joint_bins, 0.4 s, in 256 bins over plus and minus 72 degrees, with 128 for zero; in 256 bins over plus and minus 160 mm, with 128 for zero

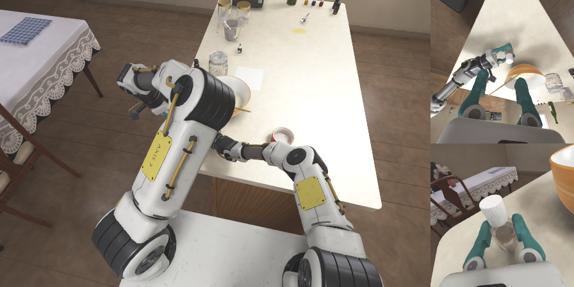R joints 0 103 47 61 104 32 -3, 551 203 46, 48 85 -20, 87 -49 0, 33. L joints -31 51 -68 109 -101 -74 -137, 476 259 228, 24 -35 -90, 91 42 8, 46. Torso joints 840. Camera 13 16 819, 53 11 -84, 21 -98 0

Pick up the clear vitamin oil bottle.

132 122 130 138 135 124 119 0 128 129 129 125 129 128 130 163 128
